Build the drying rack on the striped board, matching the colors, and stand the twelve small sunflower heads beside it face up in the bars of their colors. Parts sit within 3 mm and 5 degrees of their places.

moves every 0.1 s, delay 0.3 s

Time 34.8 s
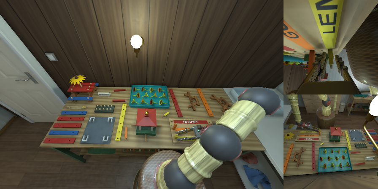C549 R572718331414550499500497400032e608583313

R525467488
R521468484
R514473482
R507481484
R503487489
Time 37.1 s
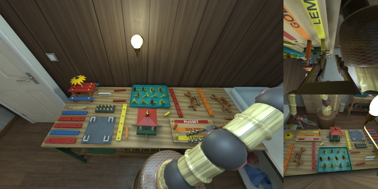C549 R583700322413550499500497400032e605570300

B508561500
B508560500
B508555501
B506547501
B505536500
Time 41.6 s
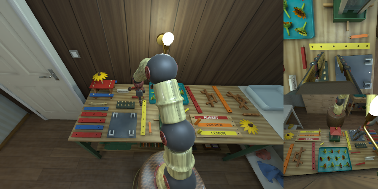C549 R493697406512599498498498400044e513561330

R480504548501500487500
R481506547501499487500
R484511541501499488500
R487517533501499489500
R492521524501499490500
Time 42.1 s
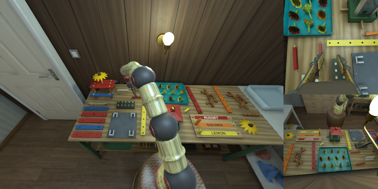C549 R481699433535593498498499400044e497588347

R501524512501499493500
R509525503501499496500
R511519498
R509512498
R506506499
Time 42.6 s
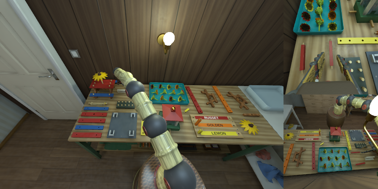C549 R478711443550587499498500400044e490614355

hold
hold
R501499498
hold
hold
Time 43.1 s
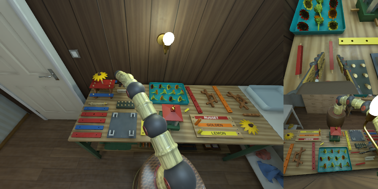C549 R480715444550587499499500400044e490615356

hold
R502498499
R503498499
R504497499
hold
R502498498
hold
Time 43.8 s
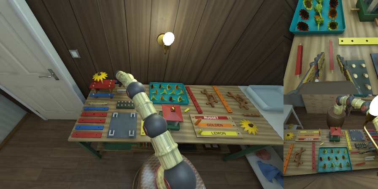C549 R480715444550587499499500400044e491614356

R501498499500500500488
R504503499
R509511498
R513518497
R514521497
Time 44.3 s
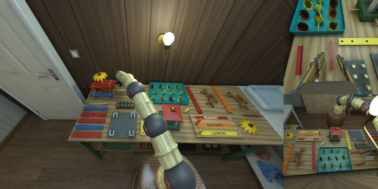C549 R481715444550587499499500400044e491615356

R512519498
R510513498
R507507498
R504502498
R502499499
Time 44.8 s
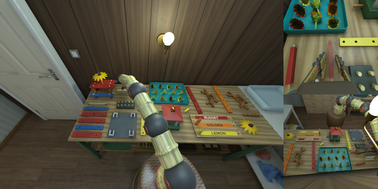C549 R486726443550587499499500400032e493617357

R502499499500499500475
R502499499
hold
hold
hold
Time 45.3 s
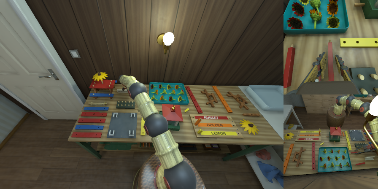C549 R487727443550587500500500400029e493618358

hold
hold
hold
hold
hold
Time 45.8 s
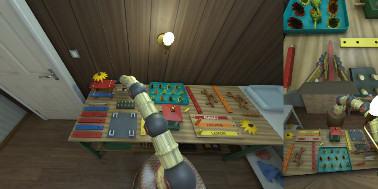C549 R487727443550587500500500400017e493618358

R501488499
R502476499
R503460498
R507452495500501501500
R518453491500501506500
R532463485500500510500
R544475480500500514500
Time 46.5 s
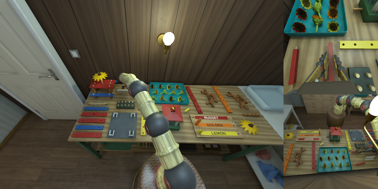C549 R488716442550587500500500400017e495606355

R550485476500500516500
R551490476499500516500
R550491476499500516500
R549490477500500516500
R550490476500500516500
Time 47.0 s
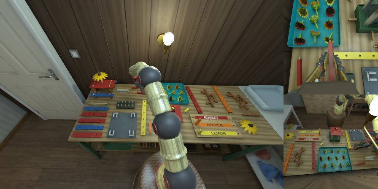C549 R507701434529596501500501400017e515577345

R550489476500500516500
R550490475499500516500
R549490476499500515500
R549490476500500515500
R548490476500500516500
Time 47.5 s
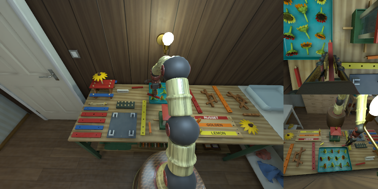C549 R533697422499600501500501400017e539563335

R548489476500499516500
R549490476499499516500
R549490476500500515500
R548490476500500515500
R548489475500499516500
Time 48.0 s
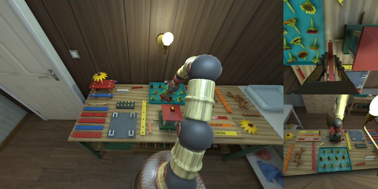C549 R560692410469595501500501400017e560561329

R548489476500499516500
R548490476499500516500
R548490476499500516500
R549490475500500516500
R548490476500500515500
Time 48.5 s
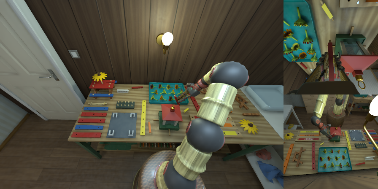C549 R586687398442582501499501400017e582568326

R548491476500499515500
R547497476499499516500
R544506478499500515500
R530524484499500510500
R514539491500500505500
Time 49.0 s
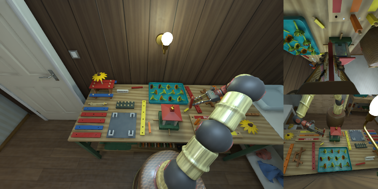C549 R612682386421561501499502400017e606584323

R502542497500499502500
R499534499
R498523499
R499515498
R499508499
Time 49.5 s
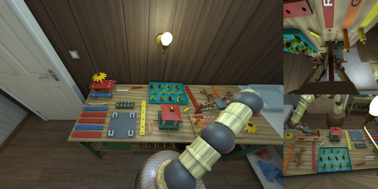C549 R623700380413549501500501400017e616605325

R499503499
R499500499
hold
hold
hold
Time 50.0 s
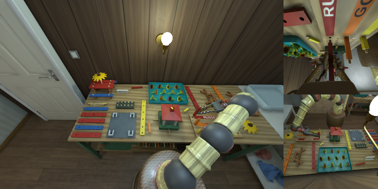C549 R623705380413550501500501400017e617608325

hold
R498498499
R497498499
hold
hold
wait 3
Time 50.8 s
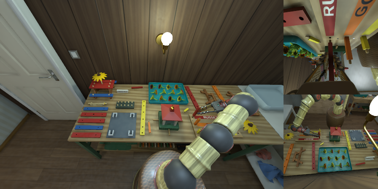C549 R623705380413550501500501400017e617607325

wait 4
R500500499499501500500
R500502499499501501500
R500503499
R499503499
R499503499
R499503499
R499503498
R499502498
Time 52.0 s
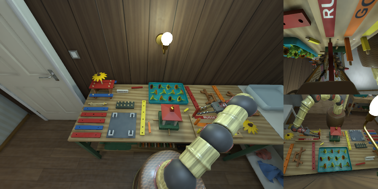C549 R623708381413549501499500400017e618610326

R499502498
R500503499
R499503499
R499503499
R499503499
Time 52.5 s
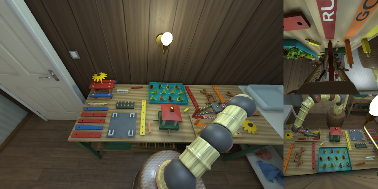C549 R623710380413549501499500400017e618612326

R499503499
hold
hold
R500499498500500500515
hold
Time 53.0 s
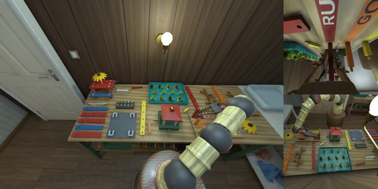C549 R623712381413549501499500400017e619613327

hold
hold
hold
R499498499
hold
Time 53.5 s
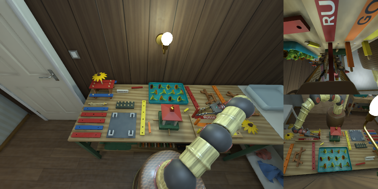C549 R623712380413549501499500400020e619614326

hold
R501496498
R508490498
R517483495
R526477485
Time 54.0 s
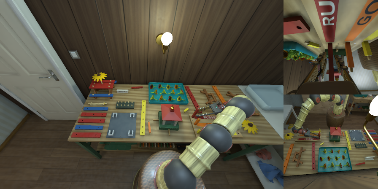C549 R623712380413549501499499400032e619614326

R530474473
R527478460
R521483452
R518486449
R518487449
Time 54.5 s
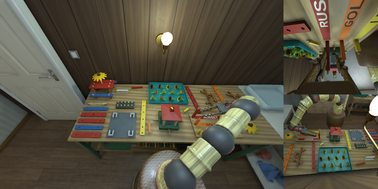C549 R635703373413549501499500400032e623610319

R517489450
R516490453
R513491461
R509492470
R506495479
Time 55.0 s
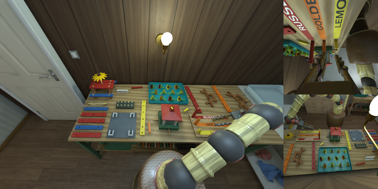C549 R646696347413549502498500400032e628602305

R504496486
R502497492
R500497496
R499498498
hold
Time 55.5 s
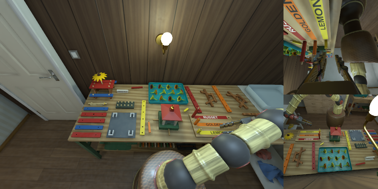C549 R650694335413549501499500400032e630601299

hold
B500501500
B503507500
B506516500
B510526500
B514535500
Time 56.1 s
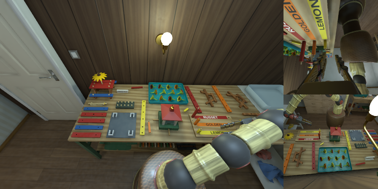C549 R650694334413549501499500400032e628600299

B518544499
B520551499
B522556500
B524560500
B525563499
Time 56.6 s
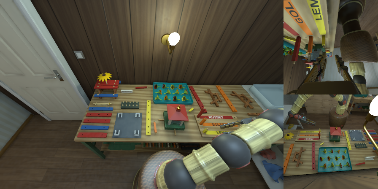C549 R649694334413549501499500400032e625600299

B525563499
B524562500
B523560500
B522556499
B519549499
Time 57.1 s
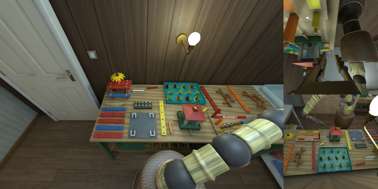C549 R650694334413549501499500400032e626600299

B516542500
B513534500
B510525500
B506515500
hold
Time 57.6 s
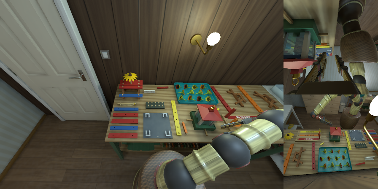C549 R651694334413549501499500400032e631601299

hold
hold
hold
hold
R498488499500500498512
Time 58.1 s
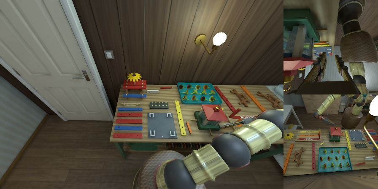C549 R651694334413549501499500400032e630601299

R500478499500500495500
R500464498501501492500
R498454498501501490500
R497447501500501488500
R493451507500501487500
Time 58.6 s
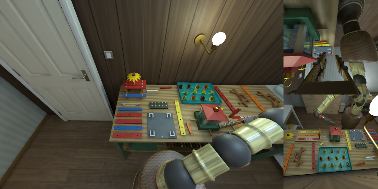C549 R650688334415553501499500400032e625591298

R481469518501500486500
R470489528501500486500
R464504535501501487500
R464510536501501488500
R464514535501501489500
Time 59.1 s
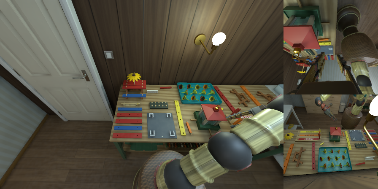C548 R643667342432573503497502400044e607567297

R464514535501501489500
R464514536501501489500
R465513537502500488500
R466513537502500488500
R467512538502501488500
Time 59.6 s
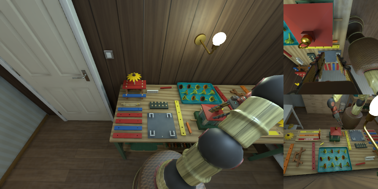C549 R626674359448585505497503400044e590557303

R468513539502501489500
R469513540502500489500
R470513541502500488500
R470512542502501488500
R471512542502500488500
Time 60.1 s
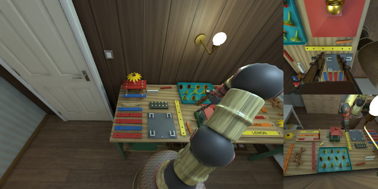C549 R608682381467594506497506400044e576555311

R472511543502500488500
R474511544502500488500
R475511545502500489500
R476512546503500489500
R477511546503500488500
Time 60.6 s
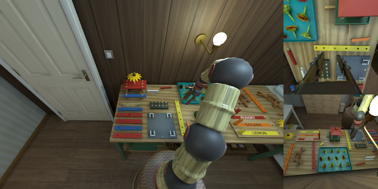C549 R591690406491599509499508400044e564558322

R478511546502500488500
R478510547502500488500
R479511548502500488500
R480510548502499488500
R481510548502499488500
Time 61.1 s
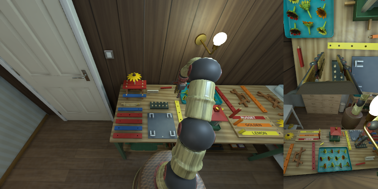C549 R580697428510599511501511401044e553569338

R481510548502499488500
R481510548502500488500
R481510547502500488500
R482511545502499488500
R485512542502499489500
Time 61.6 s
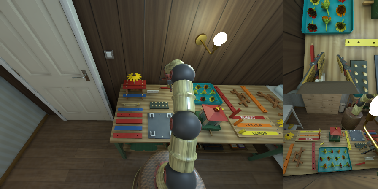C549 R568704457533593513505512401044e542588354

R492514533502499492500
R500516523502499494500
R505513512
R506510504501500498500
R505504500
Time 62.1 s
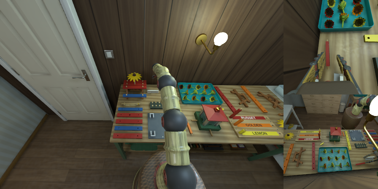C549 R562711476547587515508513401044e534616366

R502503498
R501499499
hold
hold
hold
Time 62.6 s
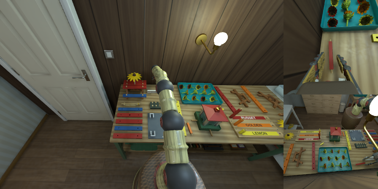C549 R563716479549586516509514401044e534621368

hold
hold
R500497497
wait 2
R500498497
hold
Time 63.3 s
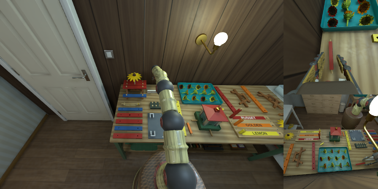C549 R564715479549586516509514401044e534621367

R500499498500500500483
R504506499
R508514500
R512520501
R512520502501499500500
R510516501
R506510500
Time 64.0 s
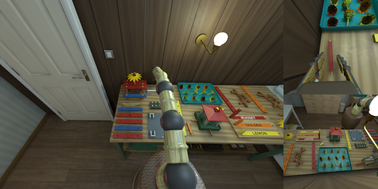C549 R566720480549586516508513401041e536627369

R503503500
R502501498
hold
R500498497
R499498497500500500480
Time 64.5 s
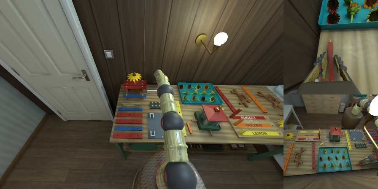C549 R570728481549586516509514401027e537633369

hold
R500498497
hold
hold
hold
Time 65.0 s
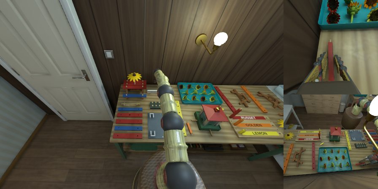C549 R570728481549586516509514401027e537633369

hold
hold
hold
hold
R499488497
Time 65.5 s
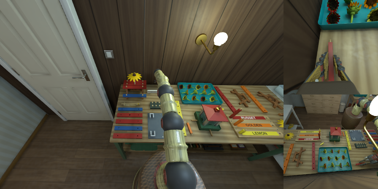C549 R570728481549586516509514401017e538633369

R499477497
R499462498
R500455496
R500456497
R500465497
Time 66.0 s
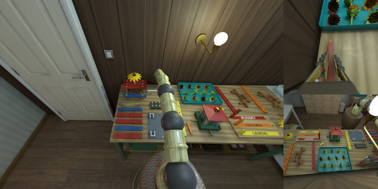C549 R570720481549586517509514401017e537627368

R500477498
R500483498
R499489497
R499492498
hold
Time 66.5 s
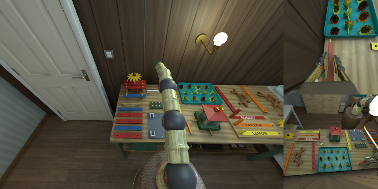C549 R570704481549586516509514401017e538617367

hold
hold
B499498500
B498494500
B496490500
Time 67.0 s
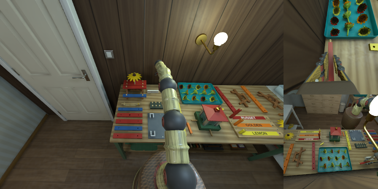C549 R570703481549586516509514401017e537617367

R501498497 B494486500
B493481500
B492477500
B490474500
B488470500
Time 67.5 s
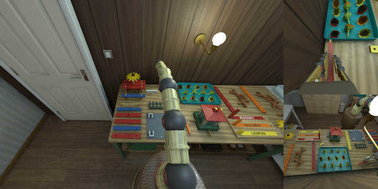C549 R571703481549586517509514401017e538616367

B487466500
B485462500
B484459500
B483456500
B482454500
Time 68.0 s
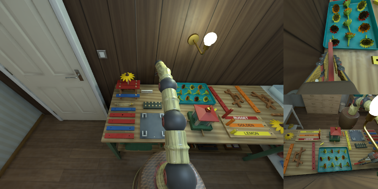C549 R571703481549586517509514401017e541616367

B481451500
B480448500
B479446500
B479445500
B478443500
